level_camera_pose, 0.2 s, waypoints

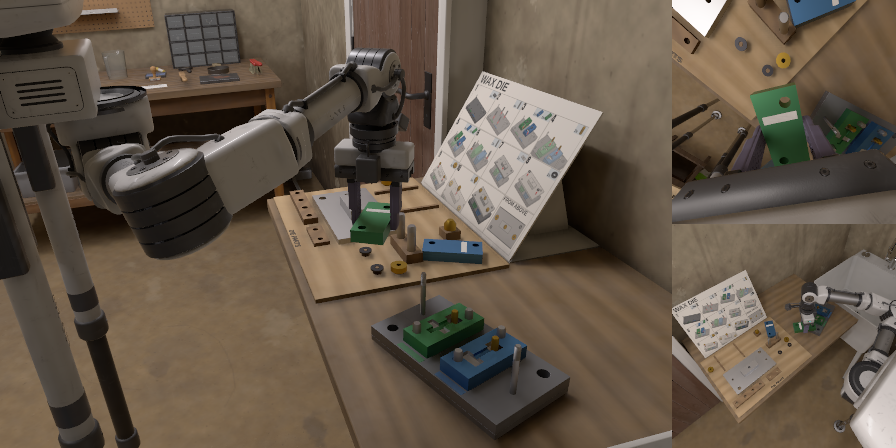R 44 367 779, 0 100 0, 95 0 -31, 50. Base. Camera 519, -2 43 90, 100 5 0
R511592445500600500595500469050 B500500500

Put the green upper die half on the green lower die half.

R517592436500600500588500453040
